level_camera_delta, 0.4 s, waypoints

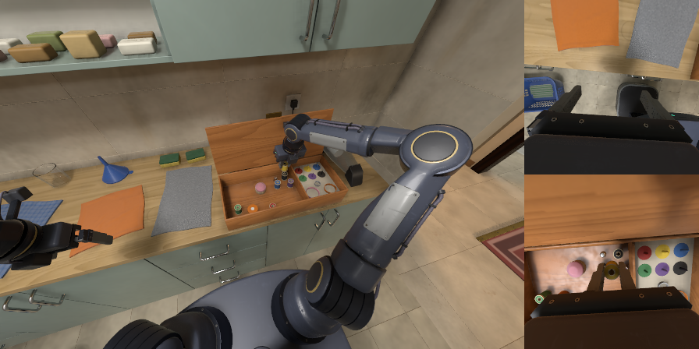R 96 526 520, -8 97 25, 96 1 28, 25. L -444 436 149, -7 97 25, 96 0 29, 110. Base. Head -16 49. Camera 657, 0 75 66, 100 0 0

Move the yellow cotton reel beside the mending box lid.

R605502543500500500496 L500500500500500500500 B500500500
